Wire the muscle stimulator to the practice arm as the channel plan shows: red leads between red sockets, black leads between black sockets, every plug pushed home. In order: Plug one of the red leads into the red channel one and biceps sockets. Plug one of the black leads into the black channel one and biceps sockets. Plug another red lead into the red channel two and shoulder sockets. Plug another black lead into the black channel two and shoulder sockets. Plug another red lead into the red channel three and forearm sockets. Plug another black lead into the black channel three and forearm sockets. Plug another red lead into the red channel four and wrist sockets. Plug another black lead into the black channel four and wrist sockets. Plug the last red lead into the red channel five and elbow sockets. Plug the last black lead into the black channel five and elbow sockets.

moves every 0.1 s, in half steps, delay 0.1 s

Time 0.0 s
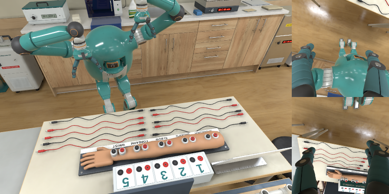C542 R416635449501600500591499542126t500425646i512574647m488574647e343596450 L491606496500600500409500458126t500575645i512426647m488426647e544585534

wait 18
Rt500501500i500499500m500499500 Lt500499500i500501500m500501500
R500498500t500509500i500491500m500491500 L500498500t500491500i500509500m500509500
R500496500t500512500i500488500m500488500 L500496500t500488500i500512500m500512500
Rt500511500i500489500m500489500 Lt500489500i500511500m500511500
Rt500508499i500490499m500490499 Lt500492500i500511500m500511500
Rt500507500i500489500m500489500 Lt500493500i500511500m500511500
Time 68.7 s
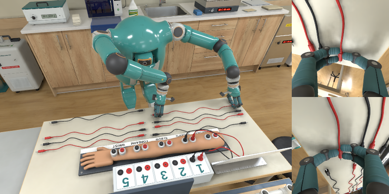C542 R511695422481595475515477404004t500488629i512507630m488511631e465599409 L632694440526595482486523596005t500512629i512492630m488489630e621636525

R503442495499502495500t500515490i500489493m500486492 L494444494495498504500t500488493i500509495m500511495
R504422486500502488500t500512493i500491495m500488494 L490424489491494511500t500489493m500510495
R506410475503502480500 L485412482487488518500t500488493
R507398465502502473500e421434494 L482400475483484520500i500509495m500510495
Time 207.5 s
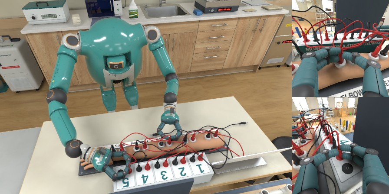C542 R480669327594521474473500404003t500488631i512506631m488510632e386644404 L523670362491519402400500509004t500512631i512493632m488490632e540679490

L500498500
L500498500498500499500
Rt500520485i500485490m500481488
Rt500517488i500487492m500484490 Lt500482487i500515490m500517490
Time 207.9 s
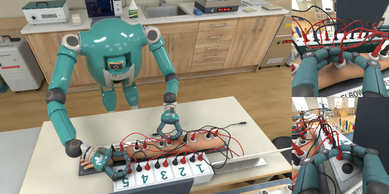C542 R480669327594521474473501404003t500488631i512506631m488510632e385644404 L523670362492519402400500509004t500512631i512493632m488490632e539680490

Rt500518487i500486491m500483490 Lt500480485i500516489m500518489
R502500501t500520485i500485490m500481488 Lt500478483i500518487m500520487
Rt500522483i500483488m500480487 Lt500477482m500521486
Rt500523482i500482487m500479486 L500500500
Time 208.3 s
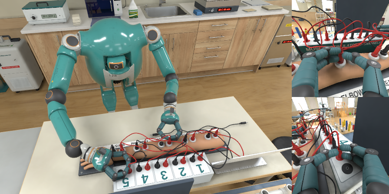C542 R480669327594521474473500404003t500487631i512506631m488509632e385644405 L523670362492519402400500509004t500513631i512493632m488490632e539680490

hold
Li500519486
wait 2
Rt500518486i500487490m500484489 Lt500482486i500514489m500516489
Rt500506494i500499496m500496495 L500498500t500494493i500501495m500504495
Rt500495500i500510499m500507498 Lt500505498i500491498m500493498
Rt500493499i500512500m500509499 Lt500508500i500488499m500491499
Rt500491500i500513501m500510500 Lt500509502i500488501m500490500
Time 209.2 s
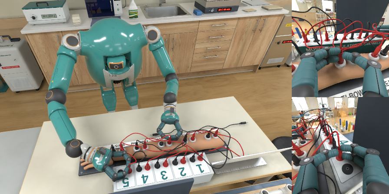C542 R480668327594521474473500404005t500487629i512509630m488511631e385644405 L523669361492518402400500509005t500513629i512491629m488489630e539680490

Rt500494500i500506501m500506501 Lt500505501i500494501m500495501
Rt500498500i500502500m500502500 Lt500501500
hold
Rt500501500
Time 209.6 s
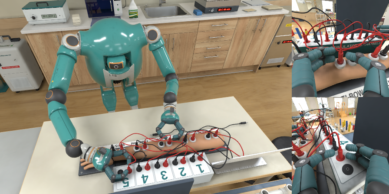C542 R480668327594521474473500404023t500479630i512519631m488519631e385644405 L523669362492519402400500509022t500520630i512481630m488481631e539680490

hold
R496502500 L502500501
R492500502 L502496504
R482490506 L500480507
R474478508 L501460510
